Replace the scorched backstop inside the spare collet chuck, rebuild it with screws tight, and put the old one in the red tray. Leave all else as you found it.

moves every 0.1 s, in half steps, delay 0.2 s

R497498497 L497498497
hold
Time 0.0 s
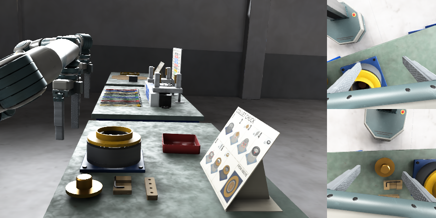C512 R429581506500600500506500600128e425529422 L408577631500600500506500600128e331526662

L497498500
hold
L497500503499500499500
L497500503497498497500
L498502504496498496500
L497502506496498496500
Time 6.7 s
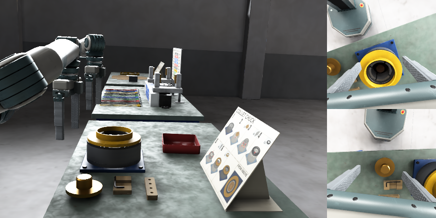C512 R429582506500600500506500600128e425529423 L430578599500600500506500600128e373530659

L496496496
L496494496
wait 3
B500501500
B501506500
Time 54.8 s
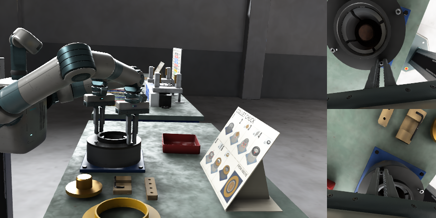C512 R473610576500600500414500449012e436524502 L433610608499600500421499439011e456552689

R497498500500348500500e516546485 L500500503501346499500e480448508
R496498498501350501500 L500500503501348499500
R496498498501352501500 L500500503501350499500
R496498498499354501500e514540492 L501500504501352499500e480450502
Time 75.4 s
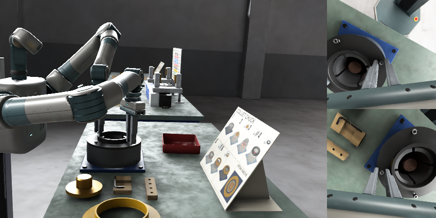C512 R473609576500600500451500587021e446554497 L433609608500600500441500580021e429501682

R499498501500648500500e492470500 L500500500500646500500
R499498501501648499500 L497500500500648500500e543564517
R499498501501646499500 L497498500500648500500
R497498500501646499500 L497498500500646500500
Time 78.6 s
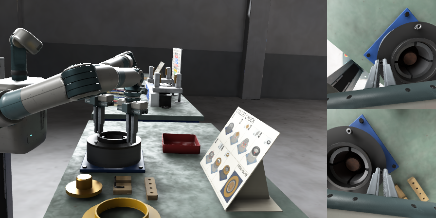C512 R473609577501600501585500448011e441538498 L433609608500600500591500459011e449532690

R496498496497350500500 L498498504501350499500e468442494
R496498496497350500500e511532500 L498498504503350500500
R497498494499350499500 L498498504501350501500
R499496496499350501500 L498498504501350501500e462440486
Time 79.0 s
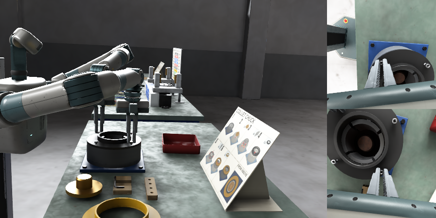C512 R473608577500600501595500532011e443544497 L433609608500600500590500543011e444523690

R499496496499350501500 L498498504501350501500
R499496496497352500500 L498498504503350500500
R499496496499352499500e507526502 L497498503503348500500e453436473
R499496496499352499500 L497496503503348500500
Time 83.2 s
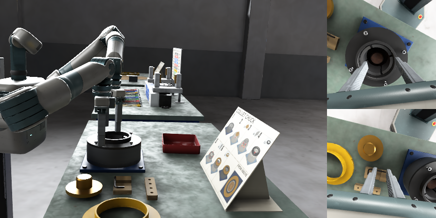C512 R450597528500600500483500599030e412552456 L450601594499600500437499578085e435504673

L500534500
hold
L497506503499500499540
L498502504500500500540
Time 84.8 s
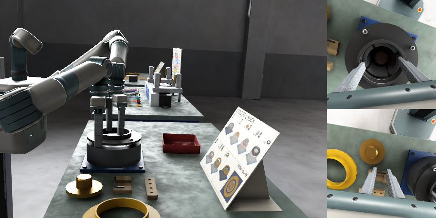C512 R449597526500600500487500599030e411552454 L453605592499600500444499583102e438508671

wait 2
R496496504
R494496505
hold
R493496504
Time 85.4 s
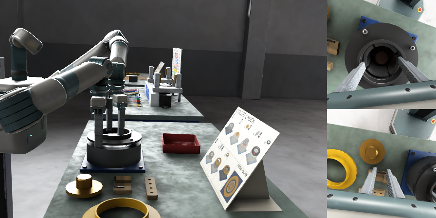C512 R449597526499600500487500599030e411552454 L453605592499600500444500583102e438508671

hold
hold
hold
hold
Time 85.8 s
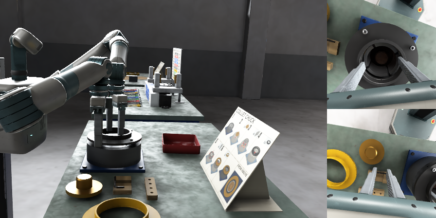C512 R449596526500600500487500599030e411552455 L453605592499600500444500583102e438508671

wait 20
L495456513e485484514
R498498507 L495434530499504499500e475478534
R500500535 L491432570499512499500e469482575
R503504571 L487452610499522499500
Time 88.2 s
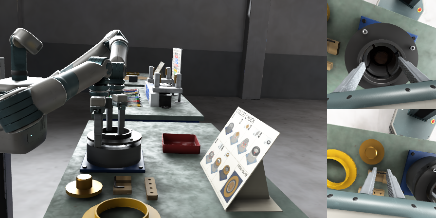C512 R449597526499600500487500599030e411552454 L453603593499600500444499583102e438508671

R508510615e578478572 L484476639500526500500
R514516645e595476597 L484488651500528500500
R513518659e603476617 L485488649501526499500
R510518662e601482627 L483488647501526499500
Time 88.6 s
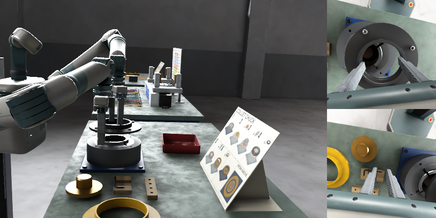C512 R450598539499600500487500599030e418550461 L452598611500600499456500590102e433507688

R510518662e594486634 L483488644501526499500
R511522653e582492634 L481490645501526501500
R507536616 L481494645501526501500
R503550571 L483498644501526501500
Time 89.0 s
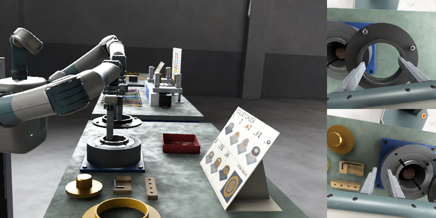C512 R453602566499600499487501599030e435545482 L449599636500600499472501596102e425514713

R499552528 L483502641501526499500e420574617
R497542506 L483504638501526499500e415578608
R497524497 L482506639501524499500e408584601
R497510497501500499470 L483508641501524501500e409588590
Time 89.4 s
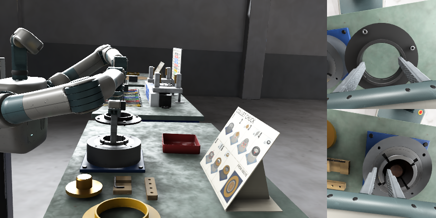C512 R454610579499600499487501599030e443547495 L447602661500600499489501599102e413527736

L484510642501524501500
R497500500 L484512639501526501500
L485520634501526499500
L485532623501524499500
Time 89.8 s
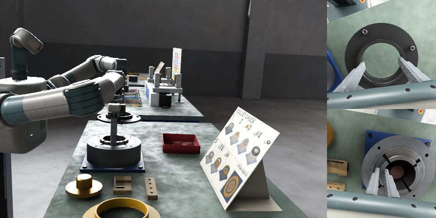C512 R454612579500600500488500599014e444550495 L445606686499600499506501600102e397543753

L489556589
L492574553
L495576521501500501500
L497564506
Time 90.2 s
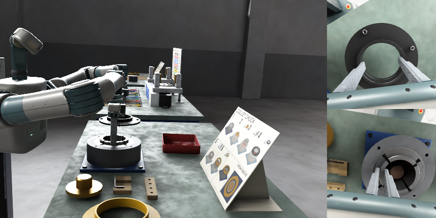C512 R454612579499600499488501599014e444550495 L443616706500600499519501598102e382561762

L499542499
L499524496
R497500500 L499512496
L499506496
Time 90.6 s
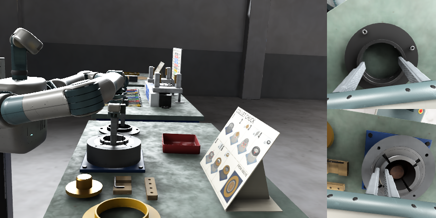C512 R454612579499600499488500599014e444550495 L442630708499600500519500598102e379568764

L497502497
R497500500
hold
hold
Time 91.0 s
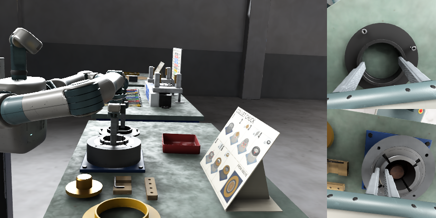C512 R454612579500600500488500599014e444550495 L443632707500600500519500598102e379568764

hold
R497470500 L497500497500500500490
R497436500 L497498497500500500490
R501392499 L497496497500500500490
R512372495501504499500e480430508 L496488498500500500493
R551388488501518499500e483442508 L496464498
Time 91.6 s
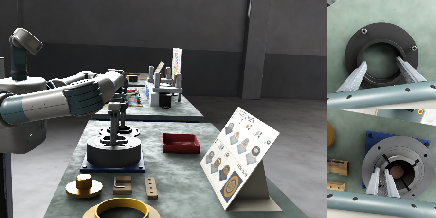C512 R454609579499600500487500599014e443548495 L443632707500600500519500598092e379568764

R599426477500534497500e493470510 L496436496
R636466464499548499500e505496514 L498412477500506500500
R653492459500554497500e513510520 L499402452500514500460
R657506458500556497500e519516529 L497418411500528500460
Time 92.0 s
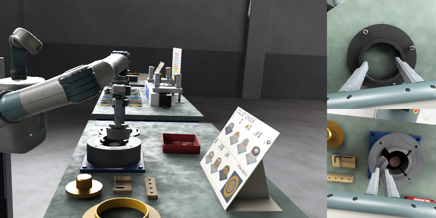C512 R462592577499600500496500600014e441539496 L442628707500600500519500598085e379567763

R657516458500556497500e522518539 L492444374501538501460
R656528460500554497500e531528551 L492466350501546501481
R654538461500554497500e533530562 L494476340499550501500
R643552463500552497500e535538568 L492478336499550501500
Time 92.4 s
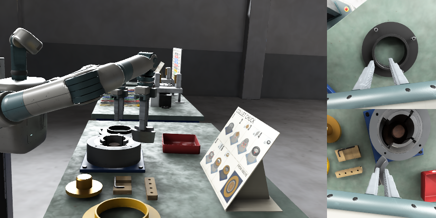C512 R488593571499600500528500596014e444542501 L442614695500600501532499595040e388556759

R626562468500548497500e534542569 L491478337497550500500
R589578475499532496500e528550548 L491478337497550500500
R550590484e520552525 L491478337497550500500
R519584494 L491478334497550503500
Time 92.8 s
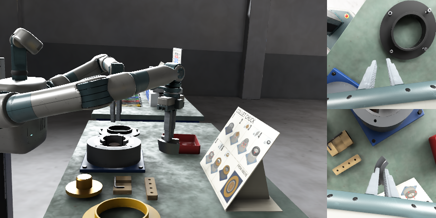C512 R514602565499600501556500583014e449548511 L442610668500600502558499582030e409539745

R504568496500502500500 L491480334499550501500
R499546499 L491482334497550500500e595456350
R497530500500500500500 L492486336497552500500e586466345
R494514500 L492488336497552500500e576476343
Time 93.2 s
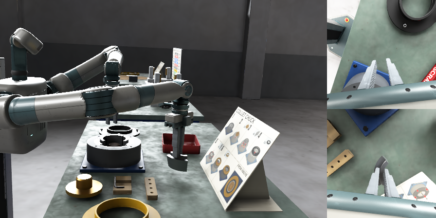C512 R521618563500600500561500579014e451556513 L441606640500600502579499561030e427527722

R494502500 L494492334497550500500e569488341
L494494337497550500500e559498342
L495498347497548500500e548506352
L495520388497536500500
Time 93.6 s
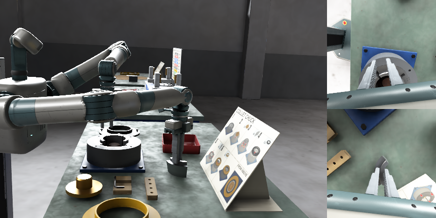C512 R520622563500600500561500579014e452559512 L440604613500600502594499535030e441521695

L497540432497520500500
L498548472
L499540493497502500500
R499494501 L499524499
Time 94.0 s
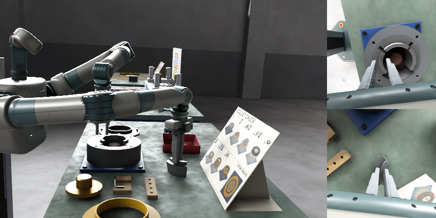C512 R520622563500600500561500579014e452559512 L439607592500600502599500513030e448522673

L497510500499500499470
hold
L499500501
L500500500
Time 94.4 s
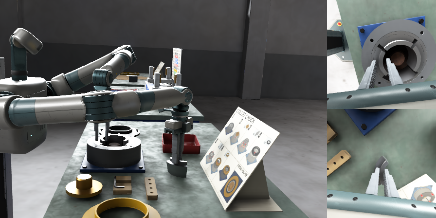C512 R520623563500600500561500579014e452559512 L440612591500600501599500512030e450525672

hold
hold
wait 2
R497498500500500500516 L499470501
L499436501e483472511
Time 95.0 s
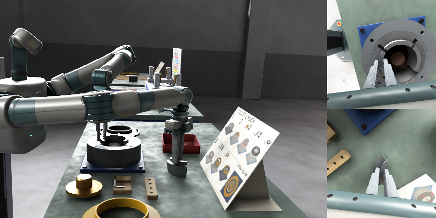C512 R520623563500600500561500579014e452559512 L439612590500600501599500512014e450525672

R496498501 L499396501e471454519
R496490501 L500372511500498500500e463448528
R493468504 L506392551500482500500e461458564
R486446508500504500500 L517426598500466500500e458476604
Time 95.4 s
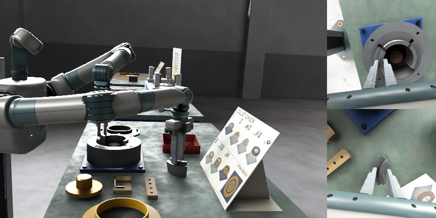C512 R521622563500600500561500579030e452559512 L440605591500600501599500512014e447521673

R456434527500516500500 L524466638499452499500e456498638
R420434546500532500500 L528488657499446499500e451514651
R391442562500544500500 L526500661500442500500e446524651
R376452566500552500500 L528506660501442501500e440532645
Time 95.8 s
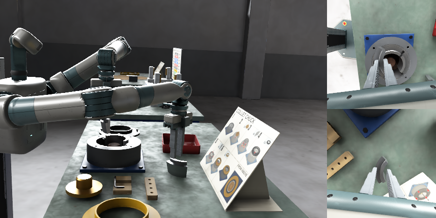C512 R518616564500600500564500577030e451555512 L442591604500600500596500528014e440516688

R368462570501554501500 L528520657501444501500e439544638
R367470571501554501500 L528536651500446500500e441556628
R365480572501554501500 L523560637501450499500e449564610
R365484572500554503500 L518578614501456499500e460566589
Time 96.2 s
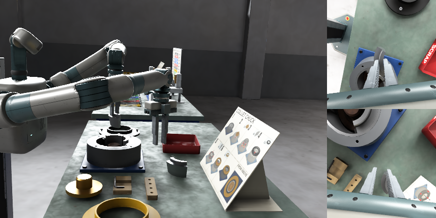C512 R499607575501600500582499557030e448547507 L448593631500600500581500558014e430521714

R367492571500554503500 L513592576503470500500e483564559
R379500563500550503500 L507598540e504558531
R412520543501536501500 L502588514e518546511
R450538522 L499570501500500500500e518534502
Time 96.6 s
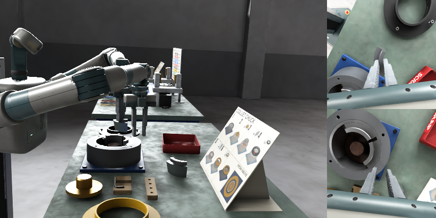C512 R477604588501600499596499528030e446539509 L451606652500600500563500578014e422532731

R480544508 L497546497e514524501
R493538501 L497530497e510516499
R497522500 Le506512500
R496510498501500501470 L496502498
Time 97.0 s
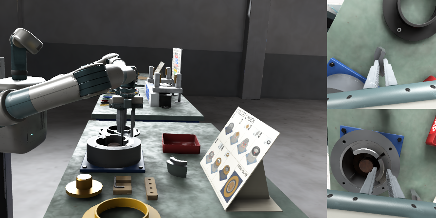C512 R466609594501600499599499512030e446538511 L452621654500600500562500579014e425539733

hold
R497502497
hold
hold
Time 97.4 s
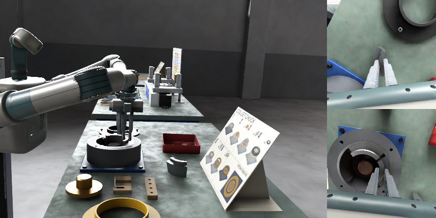C512 R466612594500600500599500512014e447540511 L452623654500600500562500579014e425540733

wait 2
R497472497 L499500499500500500516
R497440497 L499498499
R497398497 L499496499
R502376490 L496488498
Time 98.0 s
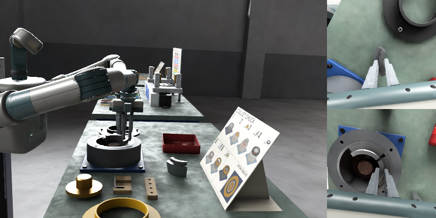C512 R466611594500600500599500513014e447541511 L452623654500600500562500579030e425540733

R528394463e476456486 L496468496
R561422430e480480467 L496444484500496500500
R589460402e486508450 L499426452500480500500
R602486387e492526447 L498422415500460500500e529426425
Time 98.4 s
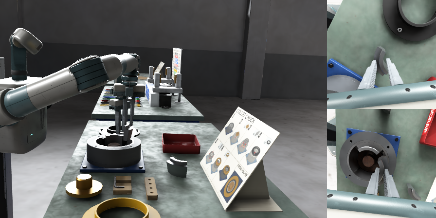C512 R469594591499600500599501512014e444533511 L452620654500600500562500579030e425540733

R607504383e496534452 L498432382500444500500e545416393
R607512383e499534460 L494446364500436500500e552418373
R605516384e501534469 L495464355500434500500e552430362
R605518384e504536478 L495476355500432500500e547438356
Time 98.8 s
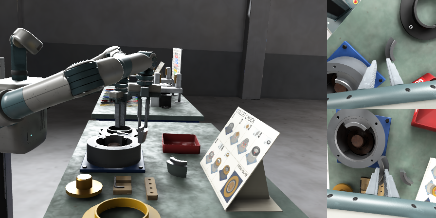C512 R486592572499600500599501512014e442535502 L452608640500600500542500591030e428528723

R605520384e508536488 L494488358500432500500e541448356
R607522385e511534498 L495496368497436500500e532460367
R607522385e515530513 L497518405497456500500
R604524388 L496538449
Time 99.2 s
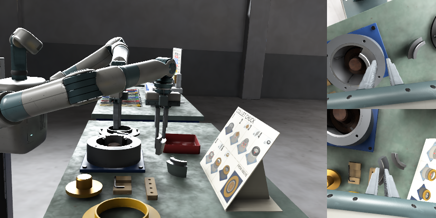C512 R505596553499600501599501512014e442541497 L452604615500600501503499600030e436516698

R598532396 L498546483
R584546411 L496538498
R558568441 L497522503499500499500
R531584466 L496510501499500499470
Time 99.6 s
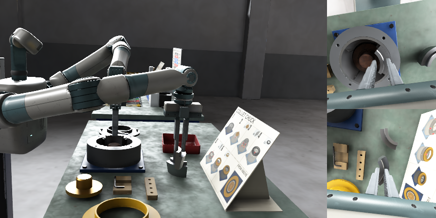C512 R523602533499600501599501512014e445547500 L452610606499600501488499599030e440515685

R510580488
R500564497 L497500500
R497542503
R497526503
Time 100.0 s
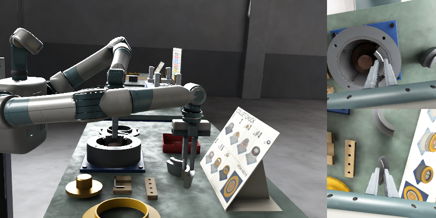C512 R529617527499600500599501512014e448555501 L451612606500600500488500599014e441516685

R497512503
hold
hold
hold
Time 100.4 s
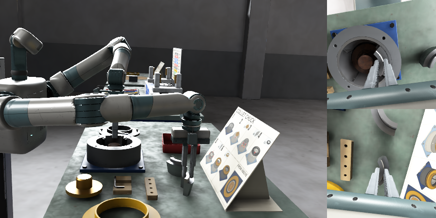C512 R529622527499600500599501512014e448559500 L451612606500600500488500599014e441516685

R497500503501500499516 L499470501
R496498501 L499434501
R496496501 L500392503e465460516
R494490500 L504368513
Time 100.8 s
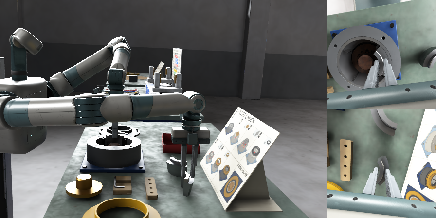C512 R529622527500600500599500512030e448559500 L451611606500600500488500599014e441516685

R489466500 L522392553
R479444498 L544432595
R446444495 L559476626e477534602
R411458489 L560496630e480542600
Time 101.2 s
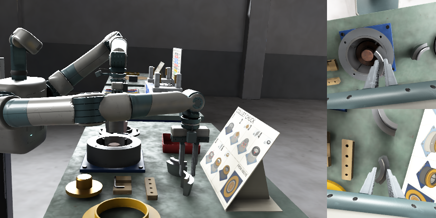C512 R528620527500600500599500512030e448558499 L454593610500600500488500599014e435510690

R378474479500500500540 L560508630e479546595
R354484471501500501540 L563516633e479552593
R338490469501500501540 L568526641e478560591
R333494472 L569534649e478564585
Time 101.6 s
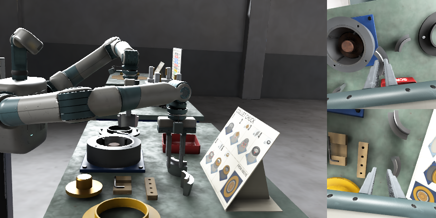C512 R514613525501600500599499512048e440553487 L465593632500600499488500599014e430516708

R333494472 L569542646e478564577
R331494471e405498408 L565550639e482562566
R331492471 L552564613e491560549
R331494471 L534582575e503556533
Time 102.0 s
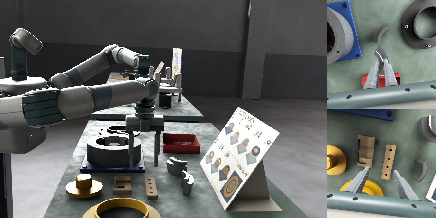C512 R486612520502600500599498512072e424552466 L477600657499600499488500599014e426526724

R331494471 L517590539e512548516
R334494471 L507582513e518538505
R354502474 L501562501e517528498
R386514480 L499542499e514522498
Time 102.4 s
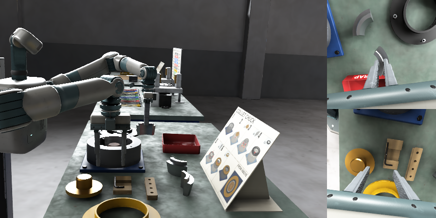C512 R458610515502600500599498512072e406552451 L483615670500600500488500599014e424536732

R426522487 L497524500e510512496
L499510499e507506496
Le506500495
L497496500
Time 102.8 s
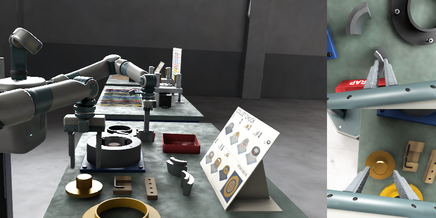C512 R441613512501600500599499512072e392555443 L483623670500600500488500599014e426541732

hold
hold
R497498500
hold
R499498499
